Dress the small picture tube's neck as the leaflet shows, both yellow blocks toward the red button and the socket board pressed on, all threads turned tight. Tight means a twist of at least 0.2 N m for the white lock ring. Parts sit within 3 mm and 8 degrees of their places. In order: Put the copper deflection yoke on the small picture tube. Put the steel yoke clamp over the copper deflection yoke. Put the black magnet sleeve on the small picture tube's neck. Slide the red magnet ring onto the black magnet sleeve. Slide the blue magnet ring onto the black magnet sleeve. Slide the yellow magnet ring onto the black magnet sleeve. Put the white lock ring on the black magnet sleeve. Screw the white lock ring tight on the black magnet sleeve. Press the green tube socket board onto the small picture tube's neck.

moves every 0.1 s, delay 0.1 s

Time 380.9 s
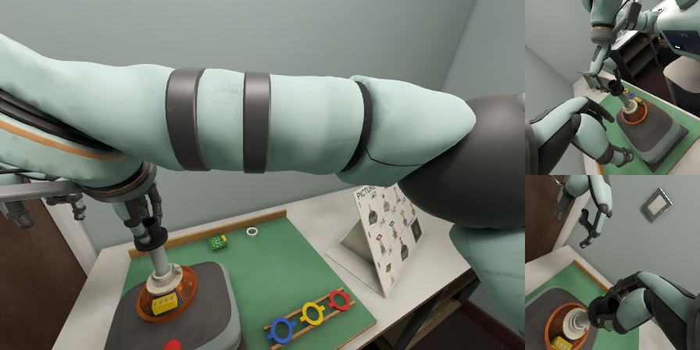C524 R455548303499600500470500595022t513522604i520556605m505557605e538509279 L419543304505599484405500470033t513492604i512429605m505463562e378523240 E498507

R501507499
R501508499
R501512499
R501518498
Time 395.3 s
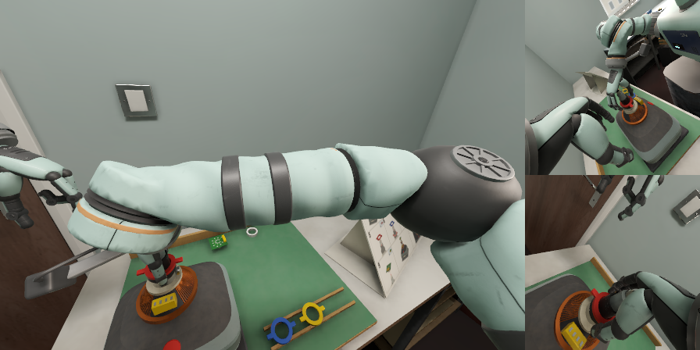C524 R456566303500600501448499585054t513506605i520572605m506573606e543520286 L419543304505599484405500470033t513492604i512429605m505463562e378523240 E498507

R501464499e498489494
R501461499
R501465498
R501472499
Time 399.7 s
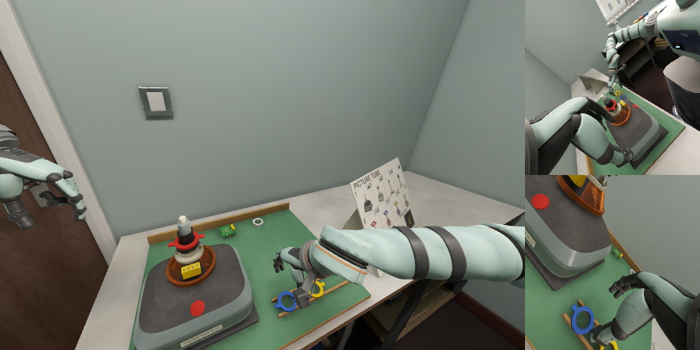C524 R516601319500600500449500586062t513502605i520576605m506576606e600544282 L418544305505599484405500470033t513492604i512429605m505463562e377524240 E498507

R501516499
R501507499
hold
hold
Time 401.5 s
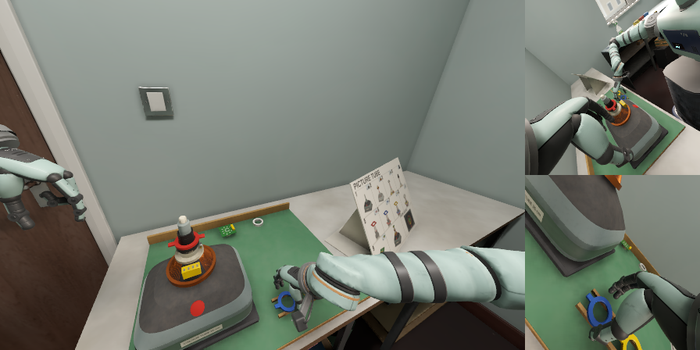C524 R516615319500600500449500586055t513505605i520572605m506573606e599552284 L418544305505599484405500470033t513492604i512429605m505463562e377524240 E498507

R500506499t500504500i500495500m500495500
Rt500504500i500495500m500495500
Rt500504500i500495500m500494500
Rt500504500i500495500m500494500
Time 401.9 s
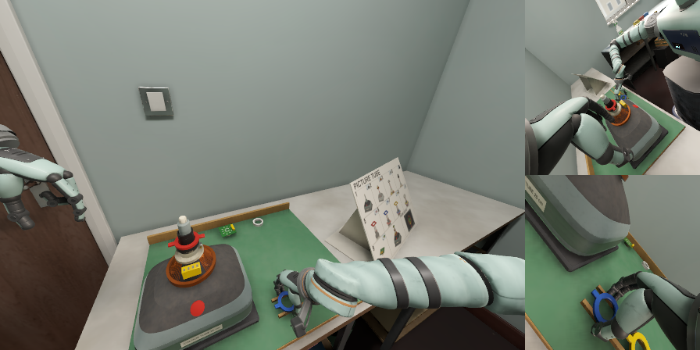C524 R516618319500600500449500586046t513509605i520567605m506567606e599554284 L418544305505599484405500470033t513492604i512429605m505463562e377523240 E498507

Rt500502500i500499500m500499499
Rt500507500i500497500m500498499
Rt500513498i499495499m500495498
Rt500514498i499494499m500493498
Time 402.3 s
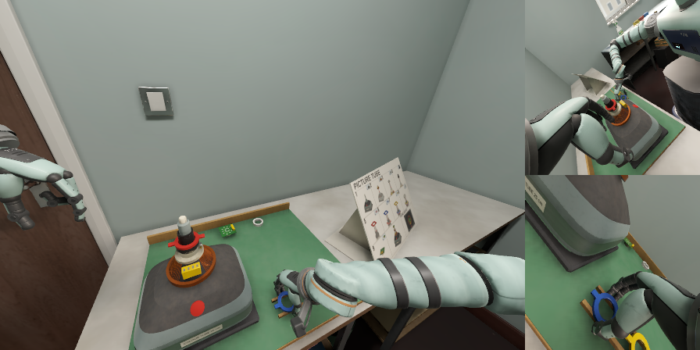C524 R516618319500600500449500586043t513511605i520566605m506566605e599554284 L418544305505599484405500470033t513492604i512429605m505463562e377523240 E498507

Rt500514498i499492499m499491498
Ri499491499
hold
hold
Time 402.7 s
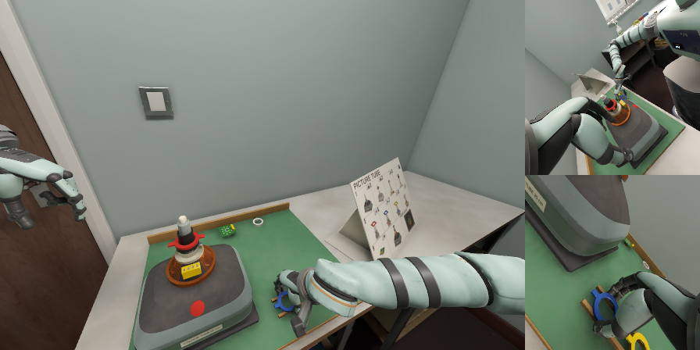C524 R516618319500600500449500586041t513512604i520565605m505565605e599554284 L418544305505599484405500470033t513492604i512429605m505463562e377524240 E498507

R501489499
R501478499
R500466499
R498455499
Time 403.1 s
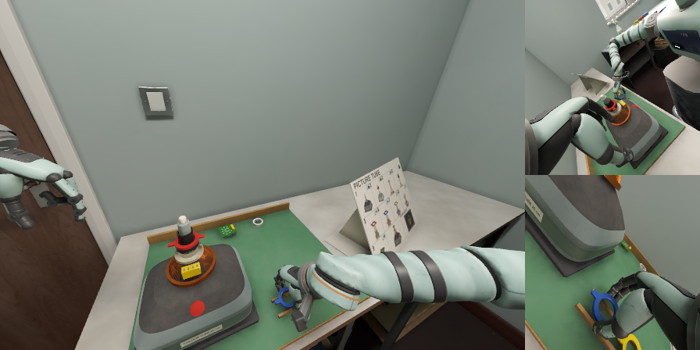C524 R516612319499600500449500586041t513511605i520565605m505564605e599551283 L418544305505599484405500470033t513492604i512429605m505463562e377523240 E498507

R495449499499500500500
R493449500
R489449500
R485450499
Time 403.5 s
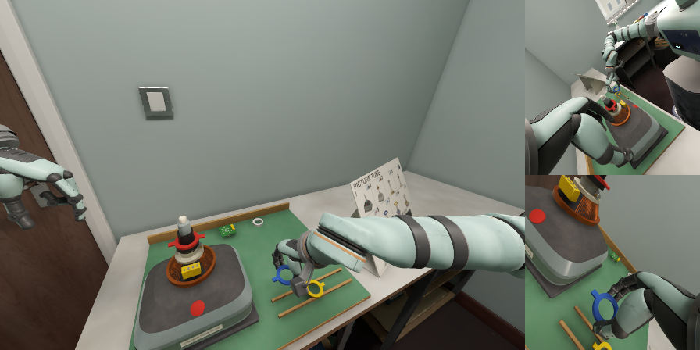C524 R513590320500600499449500586041t513511605i520565605m505564605e599540282 L418544305505599484405500470033t513492604i512429605m505463562e377524240 E498507

R481451499500499501500
R477453499
R473455500
R470458500
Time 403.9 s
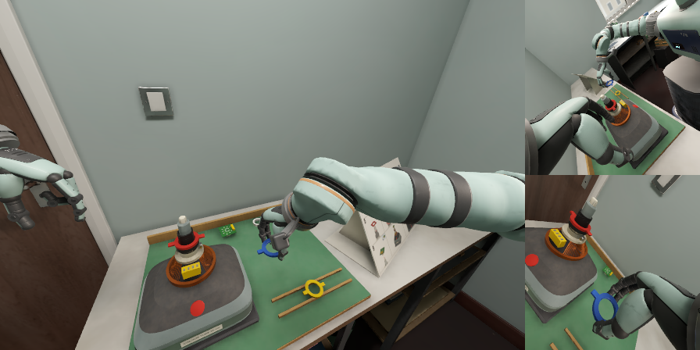C524 R504569319499600499448500586041t513511605i520565605m505564605e591529283 L418544305505599484405500470033t513492604i512429605m505463562e377524240 E498507

R466462499
R462465499
R459470499
R457474499500500501500
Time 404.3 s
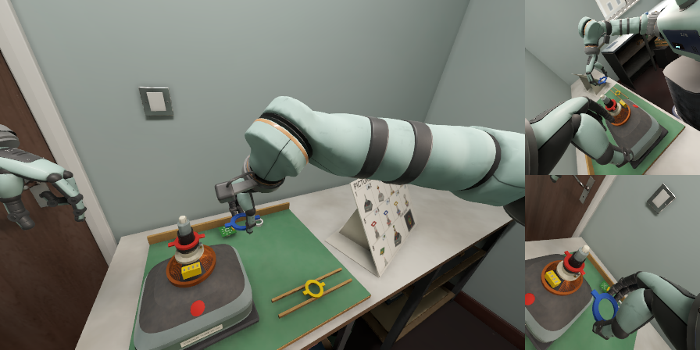C524 R487553320499600499448501586041t513511605i520565605m505564605e576519285 L418544305505599484405500470033t513492604i512429605m505463562e377523240 E498507

R455480499m501493499
R455486500
R461494500
R469501499
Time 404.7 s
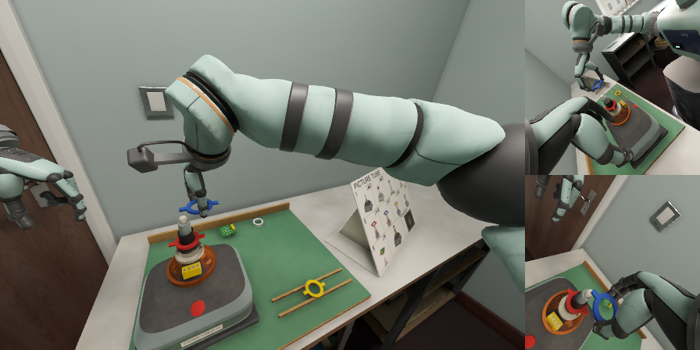C524 R467546319499600498448501586041t513511605i520565605m506565606e555514285 L419544305505599484405500470033t513492604i512429605m505463562e377523240 E498507

R483507499
R495509499
R501506499
hold
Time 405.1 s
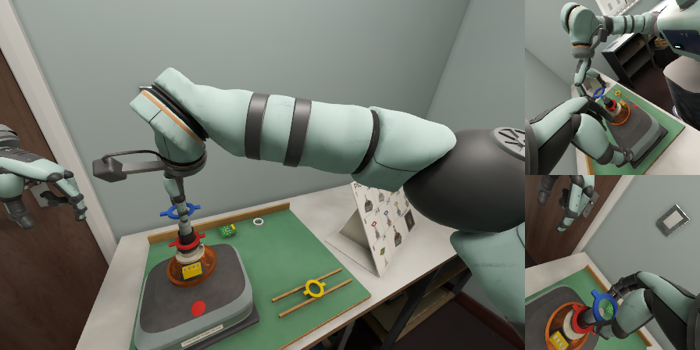C524 R460549319499600498448501586041t513511605i520565605m506565606e546516285 L419544305505599484405500470033t513492604i512429605m505463562e378523240 E498507

hold
hold
R500508498501500500500
R500518498502500499500
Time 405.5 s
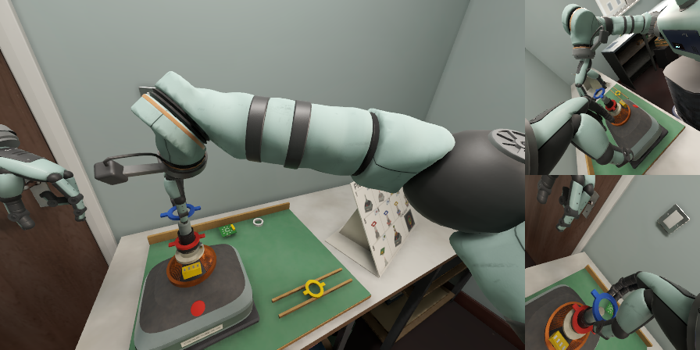C524 R460550319498600499448500586041t513511605i520565605m506565606e546516285 L419544305505599484405500470033t513492604i512429605m505463562e377523240 E498507

R501520499
R501519499
R501514499
R502509499
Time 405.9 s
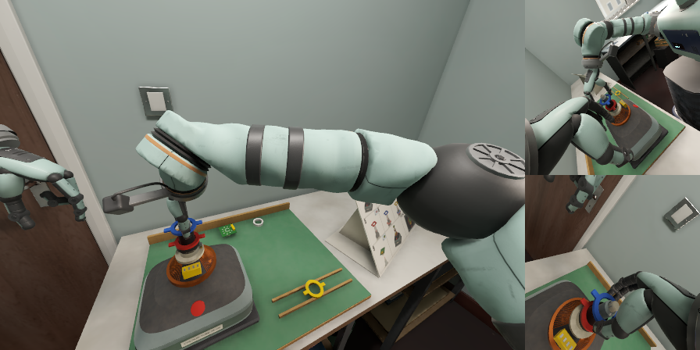C524 R460559319499600500448500586041t513511605i520565605m506565606e547519287 L419544305505599484405500470033t513492604i512429605m505463562e377523240 E498507

R502508499
R501510499
R501511498e499511505
R501509499
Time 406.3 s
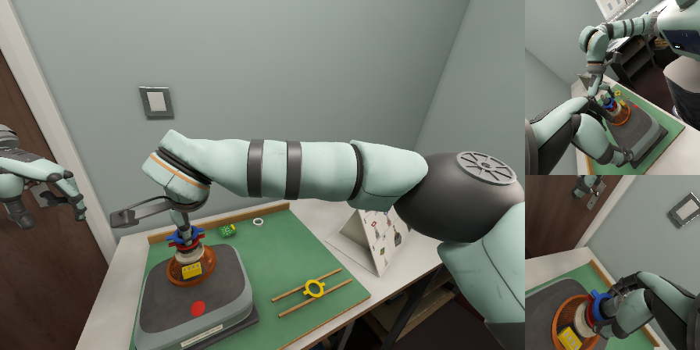C524 R460564319499600500448499586041t513511605i520565605m506565606e547522288 L419544305505599484405500470033t513492604i512429605m505463562e377523240 E498507

R501505499
hold
hold
hold
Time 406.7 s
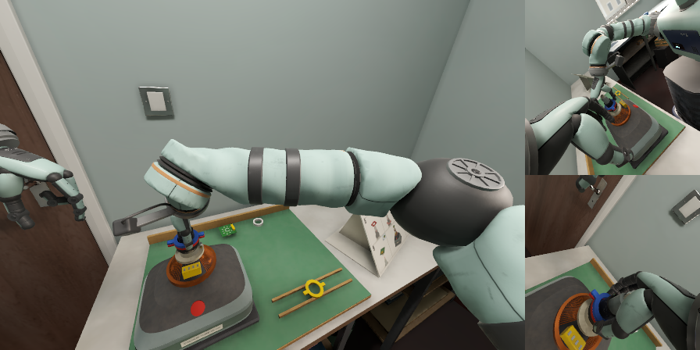C524 R460566319499600500448499586041t513511604i520565605m506565606e547524289 L419544305505599484405500470033t513492604i512429605m505463562e377523240 E498507

Rt502514498i499493499
Rt501511499i499495500m500495499
Rt500504500i500498500m500498500
Rt500499500i500501500m500501500
Rt500499500i500501500m500501500
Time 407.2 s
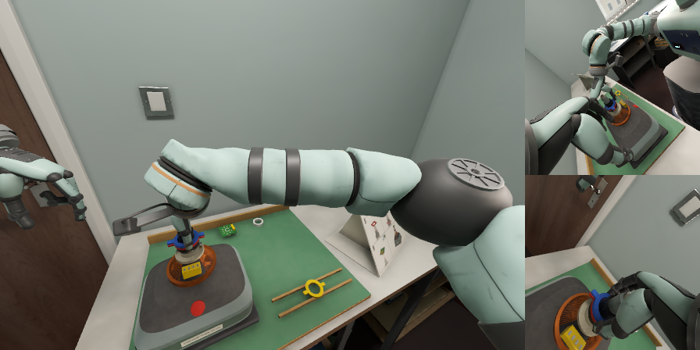C524 R460566319499600500448500586042t513511605i520565606m506565606e547524289 L419544305505599484405500470033t513492604i512429605m505463562e377523240 E498507

Rt500498500i500502500m500502500
Rt500498500i500503500m500503500
Rt500495500i500505500m500507500
Rt500496500i500505500
Rt500499500m500504500
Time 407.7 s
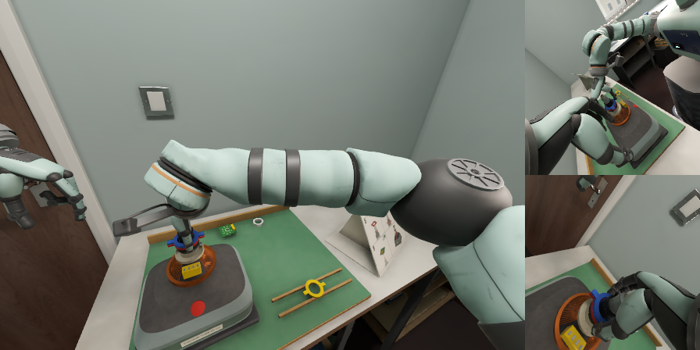C524 R460566319499600500448500586049t513508605i520569606m506569606e547524289 L419544305505599484405500470033t513492604i512429605m505463562e377523240 E498507

hold
R502496499t500498500i500504500m500503500
R502488499t500496500i500505500m500504500
R501477499i500504500
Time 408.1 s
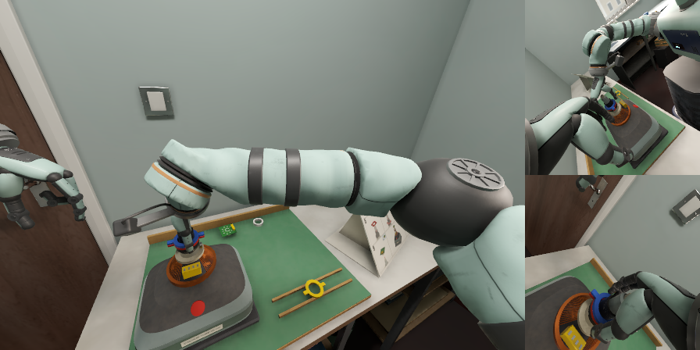C524 R460566319499600500448500586054t513506605i520573606m506573606e547524289 L419544305505599484405500470033t513492604i512429605m505463562e377523240 E498507

R501463499
R506455499t500499500
R521462500500501500500
R536475502500502500500
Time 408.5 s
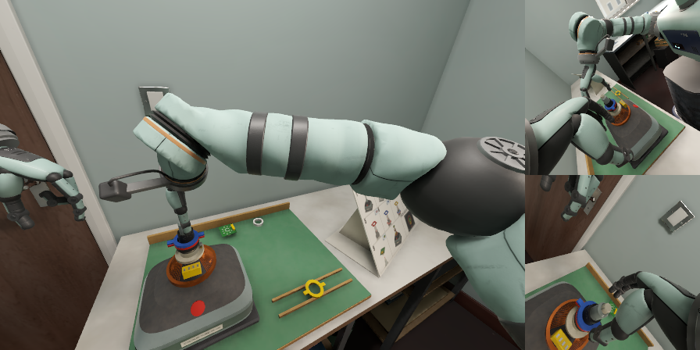C524 R461552319499600500448500586062t513502605i520576606m506576606e547517285 L419544305505599484405500470033t513492604i512429605m505463562e378523240 E498507

R545495504500502500500
R549514505500502500500
R547525505500502500500e542516505
R545529504500502499500e541521504
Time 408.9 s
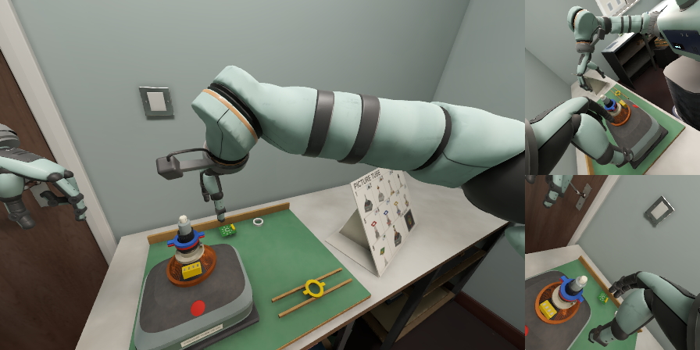C524 R479549321499600501451499587062t513502605i520576606m506576606e564515285 L419544305505599484405500470033t513492604i512429605m505463562e377523240 E498507

R543531503500502499500e539521501
R542533503499502499500
R541534503499502499500
R540535503500502500500
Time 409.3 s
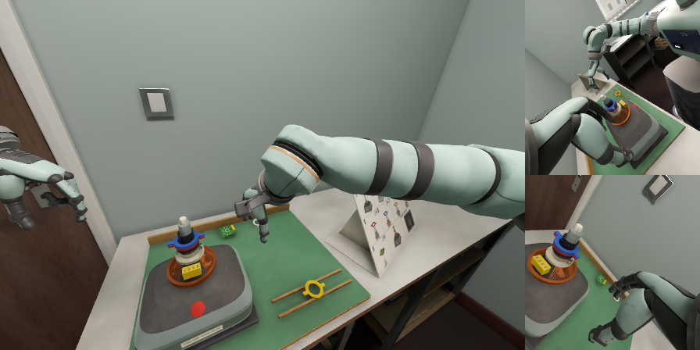C524 R498564324500600501453499589062t513502605i520576606m506576606e582524285 L418544305505599484405500470033t513492604i512429605m505463562e377524240 E498507

R540536503500502500500
R539536503499502500500
R537536503500502500500
R537538503500502499500
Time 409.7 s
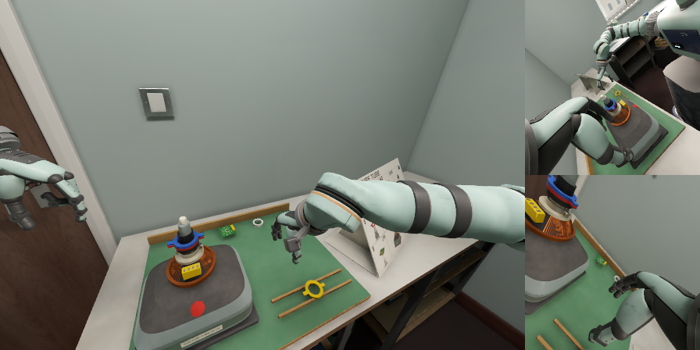C524 R515580326499600500456499590062t513502605i520576606m506576606e597533281 L418544305505599484405500470033t513492604i512429605m505463562e377524240 E498507

R536539502500502499500
R533538502500502500500
R526535502
R519530501500501500500
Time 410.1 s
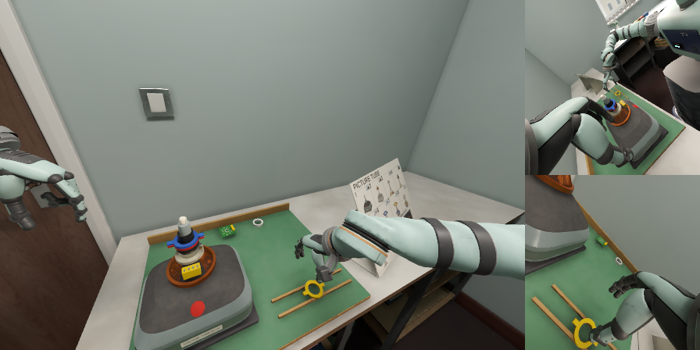C524 R531598327500600501459499591062t513502605i520576606m506576606e608542275 L418544305505599484405500470033t513492604i512429605m505463562e377524240 E498507

R510522500
R503515499500501499500
R500507499
R500501499500500500500
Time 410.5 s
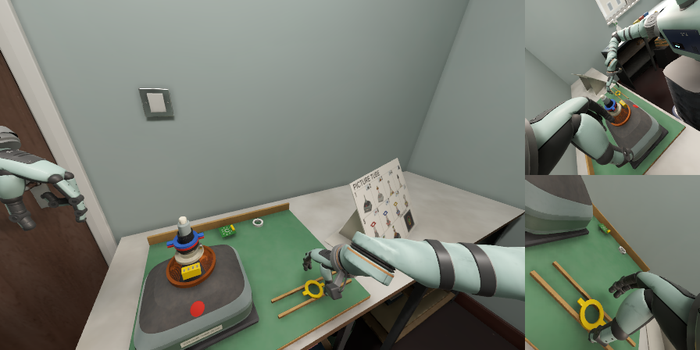C524 R536609328500600500460500592062t513502605i520576606m506576606e611547274 L418544305505599484405500470033t513492604i512429605m505463562e377524240 E498507

hold
R500498499
R500499499
R499505499
R499511499t500502500i500498500m500498500
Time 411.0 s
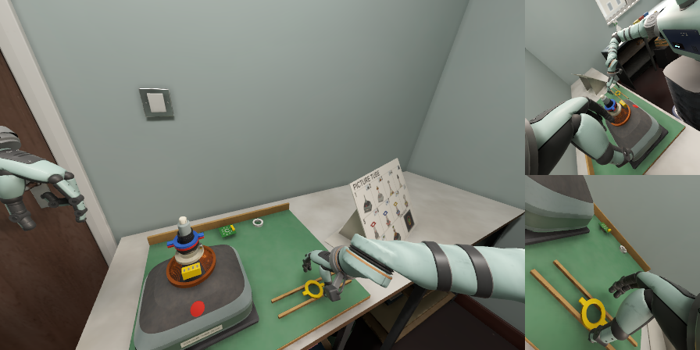C524 R536610328500600500460500592062t513502605i520576606m506576606e611548274 L418544305505599484405500470033t513492604i512429605m505463562e377524240 E498507

R500513499t500504500i500496500m500495500
R500513499t500504500
R500510498t500504500i500496500m500495500
R500507499t500504500i500496500m500495500
